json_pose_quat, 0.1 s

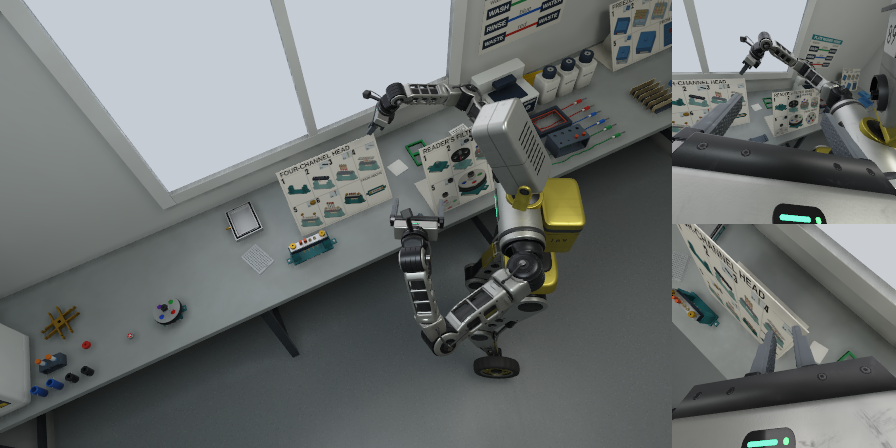R 532 -411 328, 50 -5 -86, -11 -99 0, 23. L 346 96 559, -5 -97 -25, -100 5 3, 110. Base. Camera 339 836 1629, 18 -52 -83, -98 -11 -15
{"right": {"position": [0.532, -0.411, 0.328], "rotation": [0.014, 0.964, -0.052, 0.260], "gripper": 0.023}, "left": {"position": [0.346, 0.096, 0.559], "rotation": [0.451, 0.552, -0.566, 0.415], "gripper": 0.110}, "base": [0.000, 0.000, 0.000]}

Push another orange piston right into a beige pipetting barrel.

{"right": {"position": [0.531, -0.411, 0.329]}, "left": {"position": [0.346, 0.096, 0.560], "rotation": [0.451, 0.552, -0.565, 0.415]}, "base": [-0.019, 0.002, -0.126]}
